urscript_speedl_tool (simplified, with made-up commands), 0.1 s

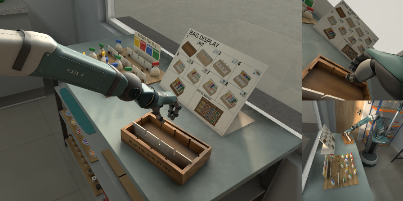R 77 530 664, 18 98 13, 82 -22 53, 18, tips 15 30 125, 21 63 126, 4 63 125. Base. Camera 642, 3 57 82, 100 -5 0

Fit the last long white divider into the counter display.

speedl(in_tool([0.039, 0.043, -0.004, -0.10, 0.19, 0.16]), a=5)
rq_move(206)
set_thumb([0.000, 0.000, 0.000])
set_index([0.000, 0.000, 0.000])
set_middle([0.000, 0.000, 0.000])
set_base([0.000, 0.000, 0.00])
